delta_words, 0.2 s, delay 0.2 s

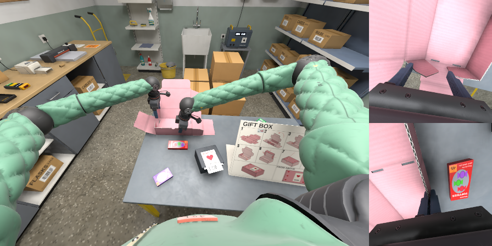R -26 621 503, -21 98 1, -2 1 -100, 3. L -184 587 640, 0 100 1, -2 1 -100, 85. Base. Head -13 47. Camera 673, 0 74 67, 100 0 0

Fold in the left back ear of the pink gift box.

R down 2 tipaway 0 close 2 L left 1 down 6 near 32 tipnear 1 close 1 B500500500
